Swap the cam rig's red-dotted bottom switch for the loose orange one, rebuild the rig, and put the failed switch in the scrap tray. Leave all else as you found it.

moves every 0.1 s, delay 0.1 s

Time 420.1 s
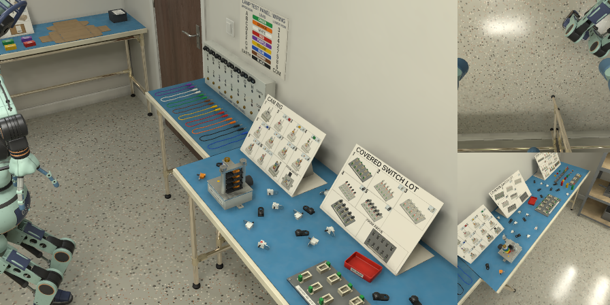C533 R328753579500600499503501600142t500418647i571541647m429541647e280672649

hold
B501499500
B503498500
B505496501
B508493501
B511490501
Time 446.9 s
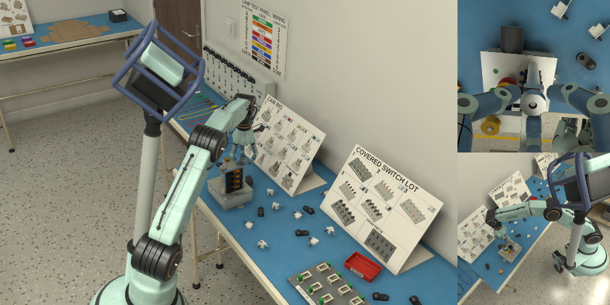C533 R513773655500600500509500400030t500477646i519511647m479512647e480703574

Rt500499500i499499500m504497500
Rt500499500i500501500m502499500
Rt500507497i491495496m507496496
Rt500512496i485492493m513492493
Rt500508497i490494495m509495495
R500500500500488500500t500508497i489493495m510494495
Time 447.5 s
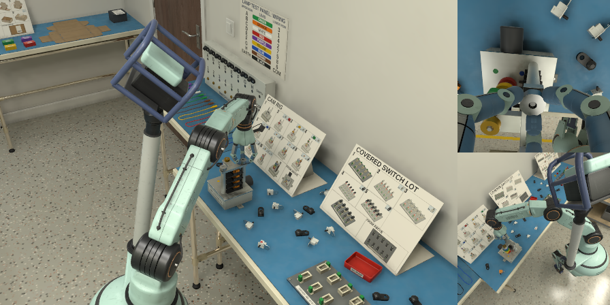C533 R513773654500600500509500400023t500480646i516509646m483510646e480703574

R500499500500466500500t500510495i487492493m513492493
R499499500500450500500t500511495m514492493
R499500500500445500500t500512495i486491492m515492492
R500499500500445500500t500513494i484489490m516491491
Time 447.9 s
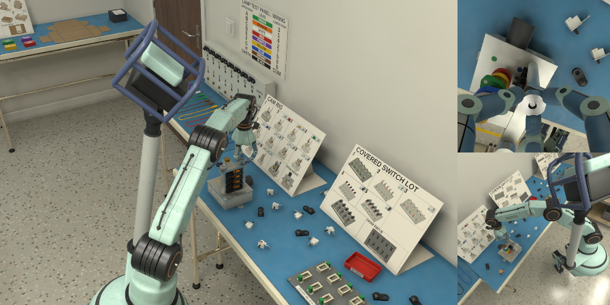C533 R513773655500600500551500414023t500480646i515510646m483510646e480704574

R500499500500445500500t500515493i482488489m518490490
R500500499500444501500i481487488m519489489
R499499499500444501500
R499499499500446500500t500516493
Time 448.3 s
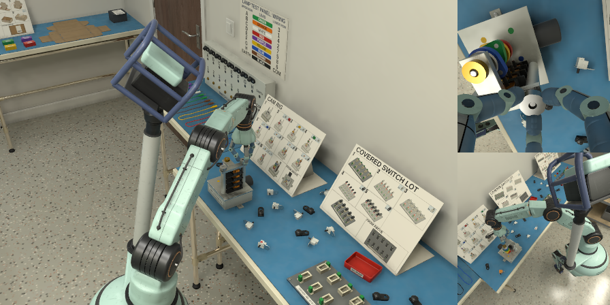C533 R513773655500600500598500480022t500480646i515510646m484510646e480704574

R500499499500446500500
R500499499500445500500
R500499499500445500500
R500499499500445501500
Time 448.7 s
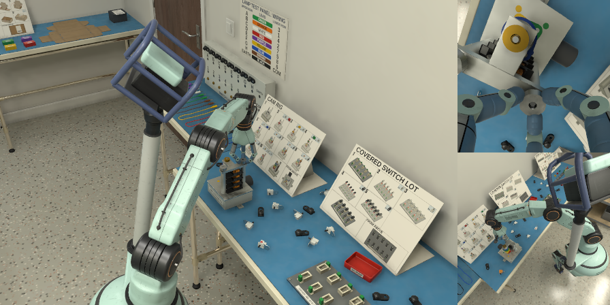C533 R513773655501600500582499558022t500480646i515509646m484510646e480704574

R500499499500446501500
R501500499500445500500m517487489
R501499499500444500500
R501499499500445500500
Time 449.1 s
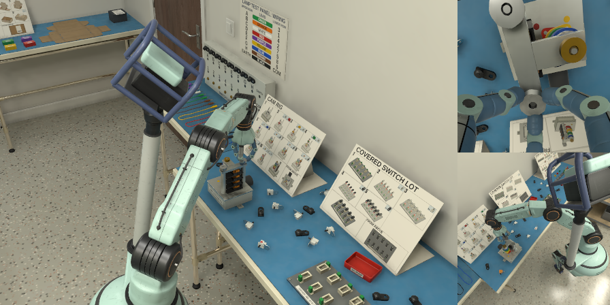C533 R512773655500600500512500599022t500480646i515509646m484511646e480704574

R501500499501446500500
R501499499501445500500
R501499499500446500500
R502499500500445500500
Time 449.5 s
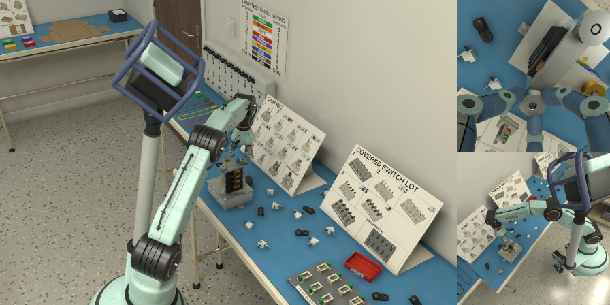C533 R512773655500600501435500576022t500480646i515509646m484510646e480703574

R502499500500445500500
R501500500500445500500
R501500500501446500500
R501499500501446500500
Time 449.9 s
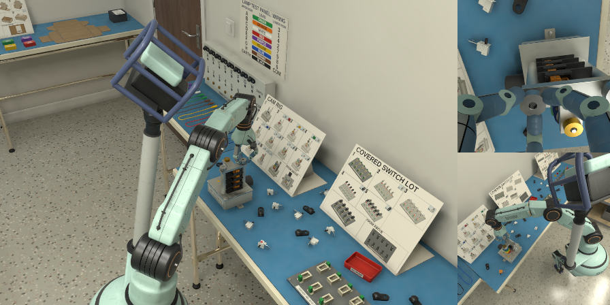C533 R512773654500600500400500502022t500480646i515510646m484510646e480704574

R501499500500446500500
R501500501500457500500
R501500501500480500500
R500499500500495500500m517487489
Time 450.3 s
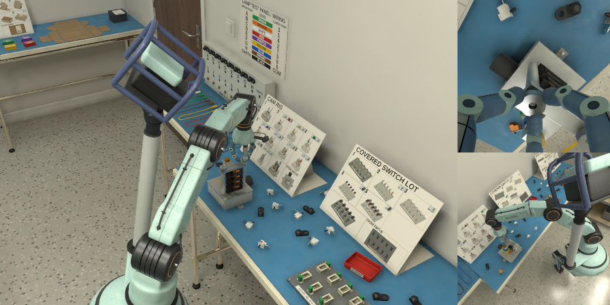C533 R513773654500600500426500433022t500481646i515510646m484510646e480704574

hold
Rt500513494i484489491m514488492
Rt500507497i492494496m507494496
Rt500501500i499500500m501500500
R500500501t500498500i502501500m499501500
Rt500496500i503502500m497502500
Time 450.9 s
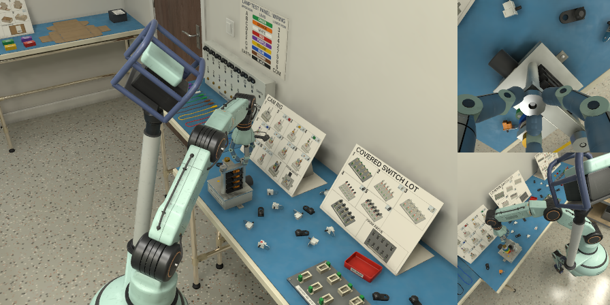C533 R513773654500600500429500430024t500480646i516510647m483511646e480703574

hold
hold
Ri502501500
Rt500499500i503501500m499500500
R500500500500512500500m499500500
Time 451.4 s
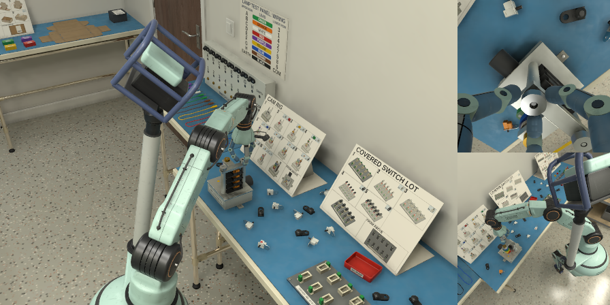C533 R513773655500600500429500430031t500476646i519512647m480513646e480704574

R500500500500534500500m498500500
R500500500500550500500i501500500
R500500500500555500500i501500500
R500500500500554500500
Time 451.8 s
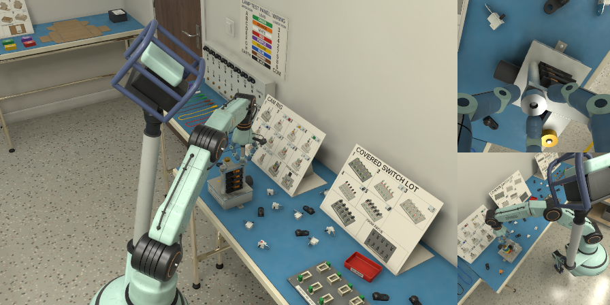C533 R513773655500600500405500468034t500475646i521513647m478513646e480704574

R500500500500554500500
R500500500499555500500
R500500500499556500500
R500500500500555500500
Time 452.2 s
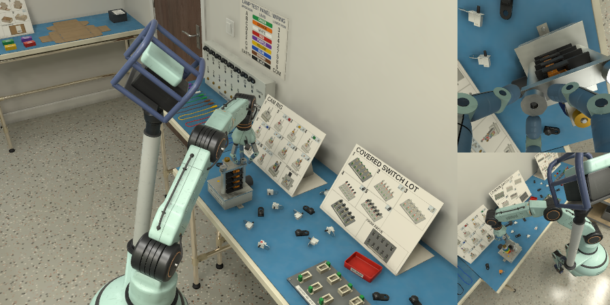C533 R513773655500600500412500548034t500475646i522513647m478513646e480704574

R500500500500554500500
R500500499500555500500
R500500500499554500500
R500499500499554500500
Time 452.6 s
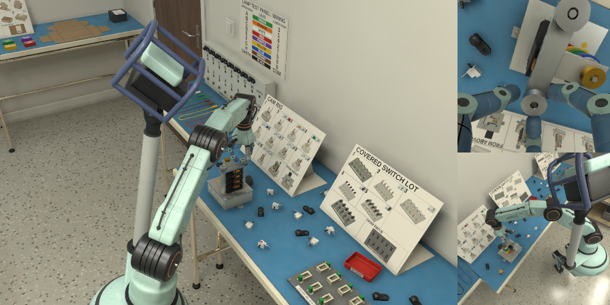C533 R513773655500600501477499597034t500475646i522513647m478513646e480703574

R500500500500554500500
R500500500500555500500
R501500500500554500500
R500500500500554499500
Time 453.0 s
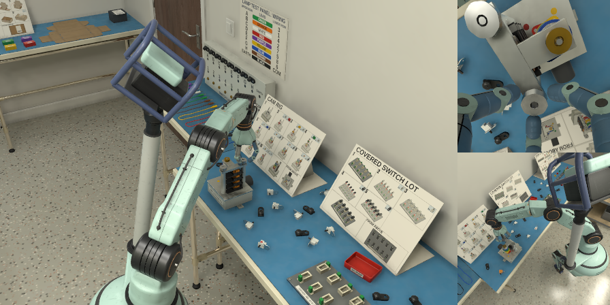C533 R513773654500600500556500583034t500475646i522513647m478513646e480704574

R500500500500555500500
R500500500500555500500
R500500500499554500500
R500500500500555500500
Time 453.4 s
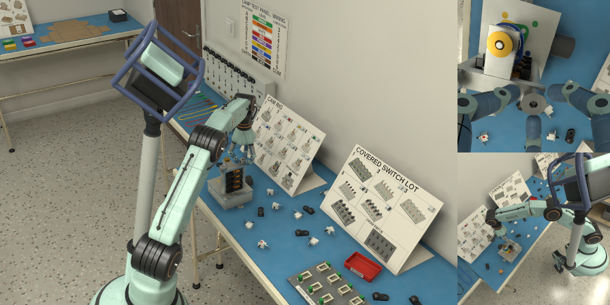C533 R513773655500600500599500515035t500475646i522513647m478513646e480703574

R500500500500555500500
R500500500500554500500
R500500500500554500500
R500500500499555500500
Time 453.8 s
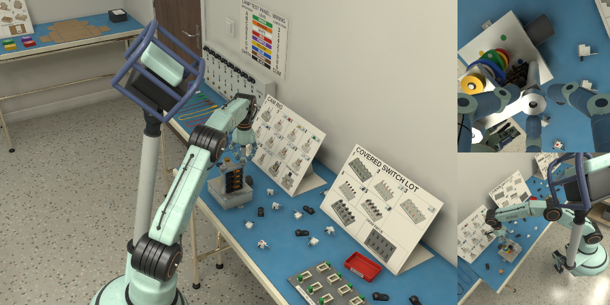C533 R513773655500600500578500437035t500475646i522513647m478513646e480704574

R500500500499555500500
R500500500500542499500
R500500500500520499500
R499500500500505500500
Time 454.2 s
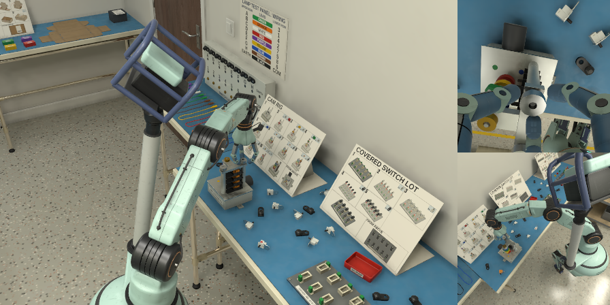C533 R513773655500600500513500401035t500475646i522513647m478513646e480704574

hold
hold
Rt500505500i495497500m508495500
hold
Rm504498500
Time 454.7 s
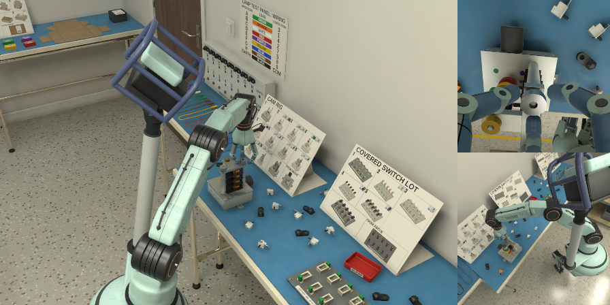C533 R512773655500600500509500400033t500476646i521512647m479512647e480703574

Rt500505500i495497500
R501500500t500504499i495497498m506497498
Rt500509496i488493494m514492493
Rt500511494i486492491m517490491
Ri487492492
R500500500500488500500
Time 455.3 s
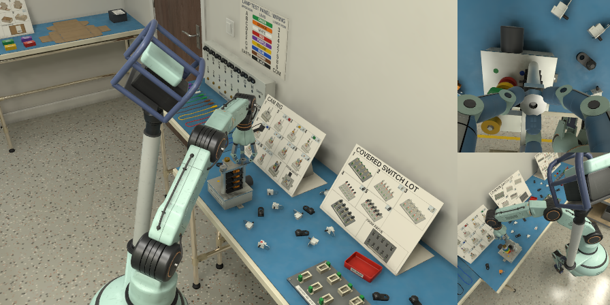C533 R513773655500600500509500400022t500481646i516509646m483509647e480704574

R500499500500466500500i488493494
R500499500500450500500m515492492
R500499500500445500500t500511495i487492493m516492491
R500499500501444500500t500513494i485491491m518491490
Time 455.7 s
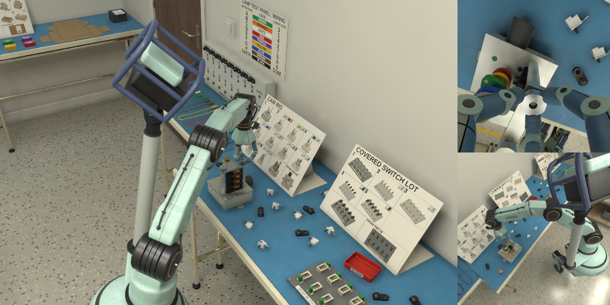C533 R513773655500600500550500413022t500480646i516510646m483509646e480704574

R500499500501446500500t500514493i483490490m520489489
R500499500500446500500t500515493i482489489m521489488
R500499500500446500500
R500499500500446501500
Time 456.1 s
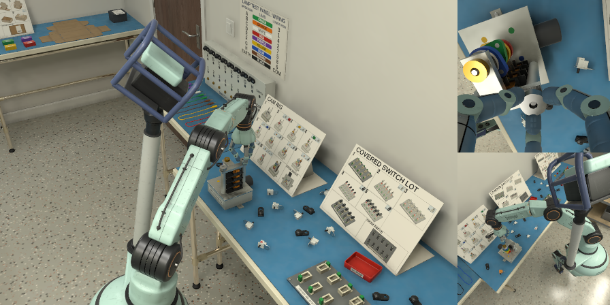C533 R513773655501600500598499479021t500481646i516509646m484509646e480703574

R500499500500446501500
R500499500500444500500
R500499499500445500500
R500499499500445500500
